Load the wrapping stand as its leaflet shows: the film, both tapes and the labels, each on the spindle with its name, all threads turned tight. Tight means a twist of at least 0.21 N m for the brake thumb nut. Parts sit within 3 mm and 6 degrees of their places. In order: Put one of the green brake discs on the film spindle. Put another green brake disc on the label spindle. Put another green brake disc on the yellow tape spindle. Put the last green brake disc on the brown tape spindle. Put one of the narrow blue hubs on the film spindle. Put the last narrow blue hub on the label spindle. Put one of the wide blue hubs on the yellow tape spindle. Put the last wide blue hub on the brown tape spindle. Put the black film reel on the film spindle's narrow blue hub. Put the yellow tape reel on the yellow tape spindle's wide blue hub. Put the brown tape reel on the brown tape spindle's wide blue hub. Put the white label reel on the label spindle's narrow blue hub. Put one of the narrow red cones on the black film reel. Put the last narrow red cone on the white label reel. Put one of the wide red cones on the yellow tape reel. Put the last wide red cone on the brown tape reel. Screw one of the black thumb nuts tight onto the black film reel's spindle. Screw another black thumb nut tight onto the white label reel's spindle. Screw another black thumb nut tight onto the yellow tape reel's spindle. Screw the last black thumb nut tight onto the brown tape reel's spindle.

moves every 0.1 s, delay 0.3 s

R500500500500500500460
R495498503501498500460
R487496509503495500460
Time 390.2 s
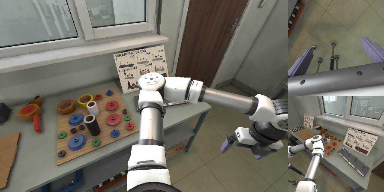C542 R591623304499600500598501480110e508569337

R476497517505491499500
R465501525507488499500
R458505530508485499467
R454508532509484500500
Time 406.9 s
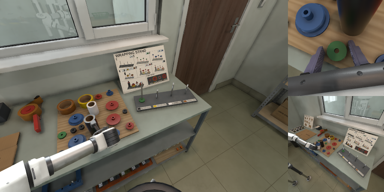C542 R434661335445577532550500586054e414579253

hold
R500500500500500500495
hold
R500500500500500500495
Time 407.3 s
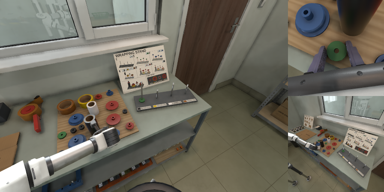C542 R434661335445577532550500586044e414579253

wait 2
R501490501e499497497
R503480503500501500500
R511478509500503500500
R521482517500505500500
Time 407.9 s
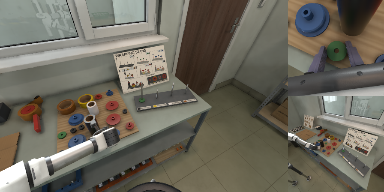C542 R434660335445577532550500586043e414579252

R532483525500507500500
R539480531500508500500e506499539
R543479533500509500500
R543480534500509500500
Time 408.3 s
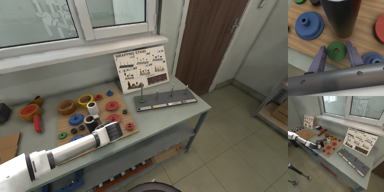C542 R442653341447577535555500583043e414576259

R543481535500509500500
R543482535500509500500e516498544
R544483535500509500500e517499542
R544483534501509500500
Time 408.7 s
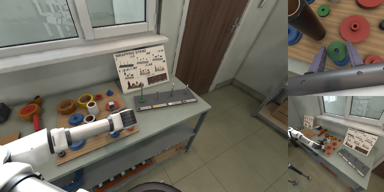C542 R459644355451577541565501576043e419574277

R545484535501510500500
R545484535500510500500
R545486535500509500500
R545486535500509499500e526499534
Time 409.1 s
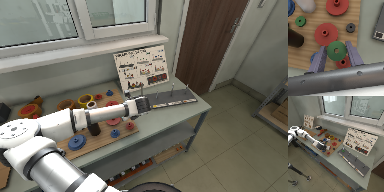C542 R476637369457576548574501567043e427572294

R545487535501510499500e528500532
R545487535500510500500e528499530
R545488535500509500500
R545489535500509500500
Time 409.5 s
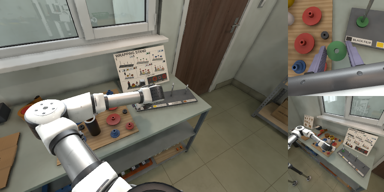C542 R494632383463577552582500557043e438571308

R545490535501509500500
R545490536501510500500
R546491536501510499500
R546493536500510499500e538504522
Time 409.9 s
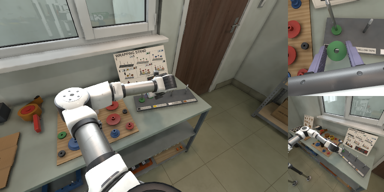C542 R512627397470577556589501546043e451570320

R546495535500509500500e539506520
R545496536501509500500
R545498535501509500500
R543500534501509500500
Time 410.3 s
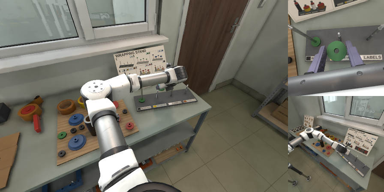C542 R530625412478577559594501534043e467571329

R536502528501508499500
R526503521501506499500
R513502512
R505501505
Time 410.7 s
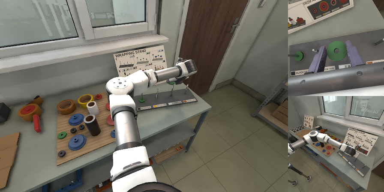C542 R547624425485577562597501523043e483572335

hold
hold
R498507501
R496513503
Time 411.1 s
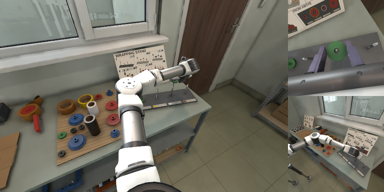C542 R551625428487577563598500520043e487573336

R496517503
R498517501
R500516500
R500518500
R500524500
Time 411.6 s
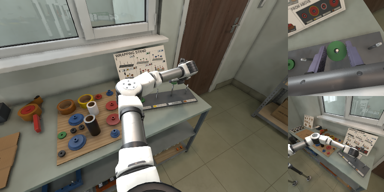C542 R550630429487577563598500521043e487576336

R500533499
R499539499
R499540499e504523500
R499539499e505523500
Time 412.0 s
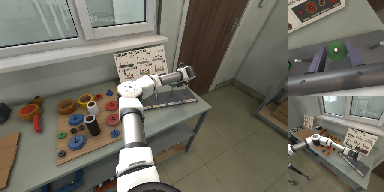C542 R550638429487576563598500520043e488580336

R499538499e506522500
R499530500
R499521500499500501518
R499510500
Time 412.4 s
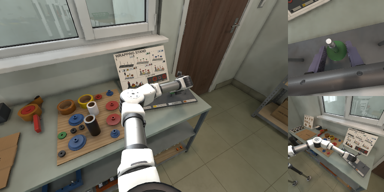C542 R550653429487576563598500520043e489589336

R499504499
hold
hold
hold
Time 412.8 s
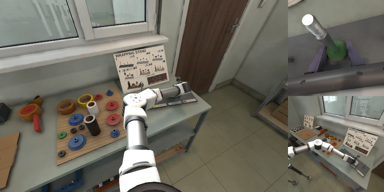C542 R550660429487577563598501520057e491592336

hold
R502494490
R503487480500500499503
R502482476
R495483479500498500500
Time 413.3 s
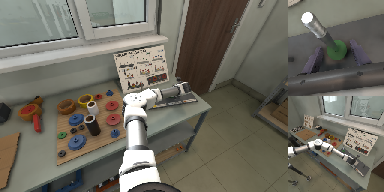C542 R550660429486577563598501520061e490591336

R483487483500497500500
R469490486500495500500
R456490485500493500500
R449488482500492500500e457493485
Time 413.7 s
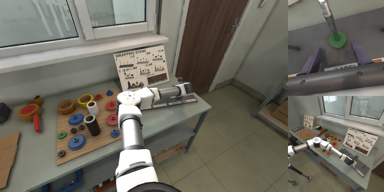C542 R549654420486577563598500522064e482587335

R445486480500492500500e455493482
R444486479499491500500
R445486479499491500500
R445486479500491500500
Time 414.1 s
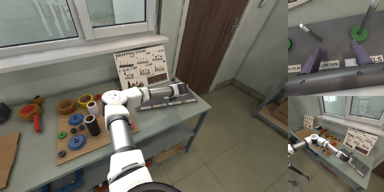C542 R532650413480576562595500530064e466584329

R445485479500491501500
R445484478500491501500
R446484478499492501500e466489471
R446485478499492500500
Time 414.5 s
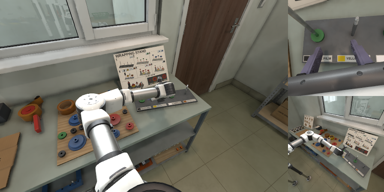C542 R510644404473576559591500542064e450579320

R446486478500491500500
R445486477500491500500
R446486476500491500500
R446486476500491500500e474491461
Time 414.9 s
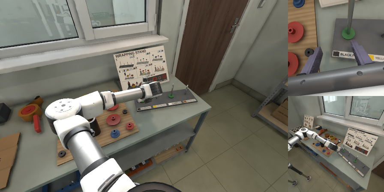C542 R488638395467577555586500552064e436575307

R446487476500491500500e477492461
R446488476499492500500e480492461
R446488476500492501500e482490460
R446490475500492501500e484491459
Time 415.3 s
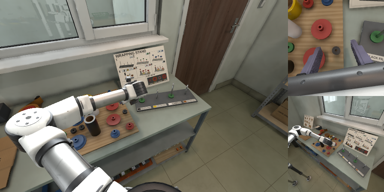C542 R467632385460577551579500562064e425570291

R446491475500491500500e486492459
R446491474500491500500e489494461
R446494474500491500500e490497460
R446496474500491500500e492497461
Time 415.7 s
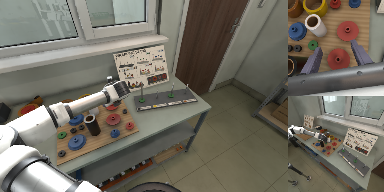C542 R445627375455576546571500570064e419566274

R446499473500492500500e494499462
R447502473500492500500e496500466
R447508472500491500500e497504468
R448513473500491500500e498506472
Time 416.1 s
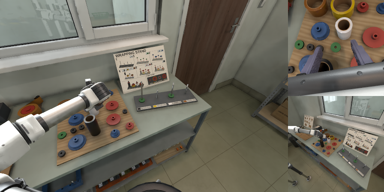C542 R424625365450577540562500578064e415565259

R451520473500491501500e498511474
R455527474500492501500e498516478
R462537477500492500500
R469542480500492500500
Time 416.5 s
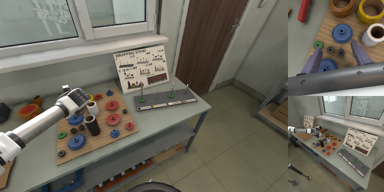C542 R403629354445577534552500585064e414568246

R480540486500493500500
R489531491500495500500
R496518496500497500500
hold
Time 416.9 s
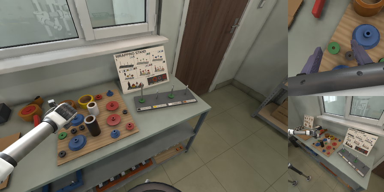C542 R388645345442577527543500590064e414577242

hold
hold
hold
R494506503500499500500
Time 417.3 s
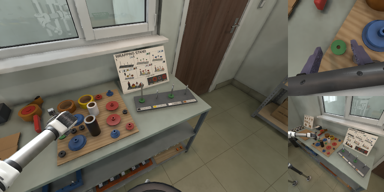C542 R387651343441577525539500592064e414580242

R490513506500497500500
R490520506500496500500
R494522504500496500500
R497520501
R499516501e501514503
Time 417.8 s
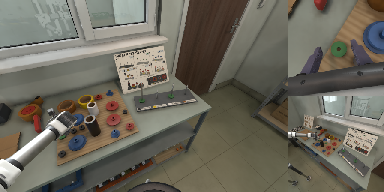C542 R384654345440577524537500593064e414582245

R501510500e500508499
Re500504500
hold
R500499500500500500495
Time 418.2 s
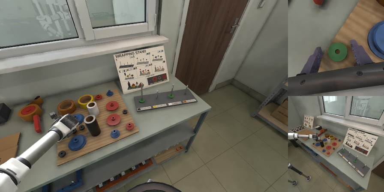C542 R383662345440577522534500594064e414587247

hold
hold
hold
R500500500500500500495
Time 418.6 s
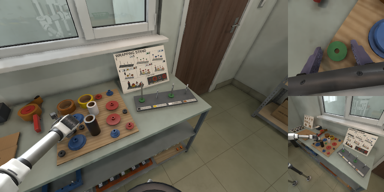C542 R383661345439576522534500594064e414586247

R500500500500500500495
R500500500500500500495
R500500500500500500495
R500500500500500500495
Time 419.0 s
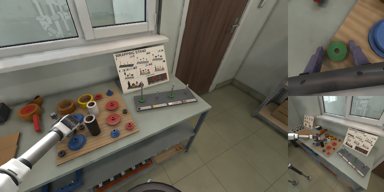C542 R383661345439576522534500594054e414586247

R500500500500500500495
R500500500500500500495
R500500500500500500495
hold
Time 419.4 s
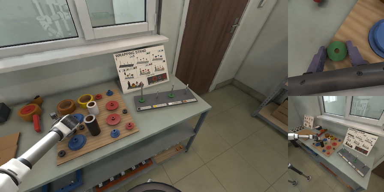C542 R383661345439576522534500594044e414586247

R500500500500500500495
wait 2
R500488501
R501475501500501500500
R505461502500504500500
R511455504500507500500
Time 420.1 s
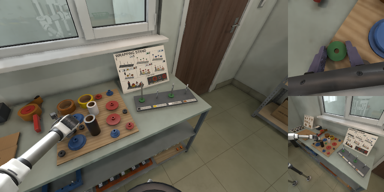C542 R383660345439576522534500594043e414585247

R521452508500509500500e501472495
R530455512500509500500e501476498
R538461515500509500500e501480504
R542465518500509500500
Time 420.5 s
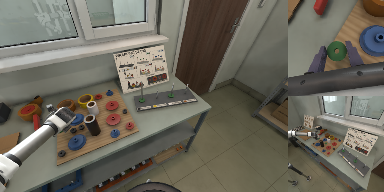C542 R387643347441576527542500591043e414574244

R546472519500509500500
R548475520500509499500
R550479521500509500500
R551482522500509500500
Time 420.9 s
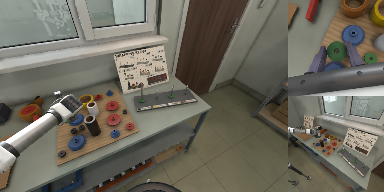C542 R403629354445576534553500585043e414567248

R552485522499510500500e504494528
R552487523500510499500
R552490523500509500500
R553491524500509500500
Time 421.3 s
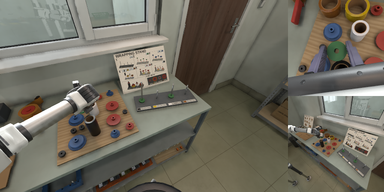C542 R424621362450576541563500577043e416563257

R553493524500509500500
R552495525500510499500
R552497526500510500500e514502540
R552498526500509500500
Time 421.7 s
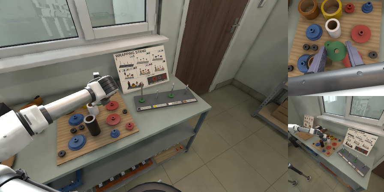C542 R445617372455577546573501569043e419560271

R553500526500509500500
R552501527500509500500
R552503528500510500500
R551504528501510499500
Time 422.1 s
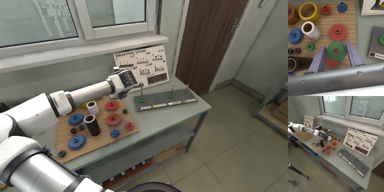C542 R465616382462577551581501559043e425560288

R550506528501510499500
R549508529500509500500e528509536
R549510531500509500500e531511536
R549512531500509500500e531512533
